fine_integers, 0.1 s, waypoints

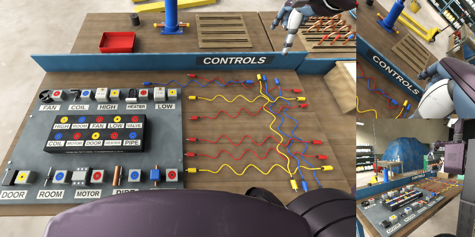R 485 -255 342, 0 0 -100, 100 0 0, 60, tips 13 -11 103, 13 88 104, 5 36 63, -9 34 55, -18 32 51. Base. Head 0 62. Camera 115 -2 606, 47 0 -88, 0 -100 0
48477,-25534,34186,-22196,-22208,-6,5996,1273,-1062,10321,1282,8758,10433,499,3629,6266,-864,3373,5540,-1798,3241,5052,0,0,0,-7,10833

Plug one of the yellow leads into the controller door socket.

48523,-26124,34289,-22206,-22207,-8,5585,1274,-412,10371,1282,8108,10483,508,3612,6252,-879,3386,5620,-1771,3239,5034,-13,-16,-3,18,10819
